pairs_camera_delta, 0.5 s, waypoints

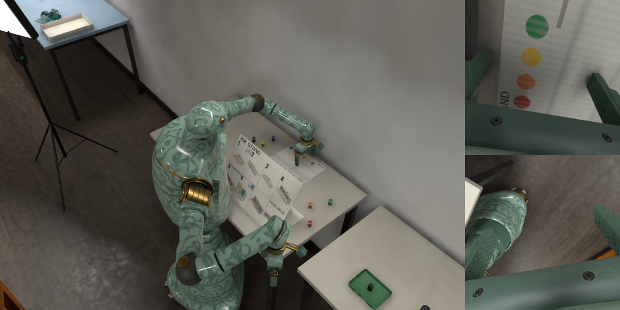R 140 377 1357, 3 72 70, -10 69 -71, 110. L 388 19 2156, 7 72 69, -78 47 -41, 110. Base. Camera 1541, -3 -72 -70

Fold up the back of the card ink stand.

R: position x=+0 y=-1 z=+0 rotation rx=-0.1 ry=+0.0 rz=+0.0 | L: position x=-21 y=-4 z=+12 rotation rx=+1.0 ry=+0.6 rz=-0.3 grip=+1 | base forward=+0 left=+0 turn_left=+0.0
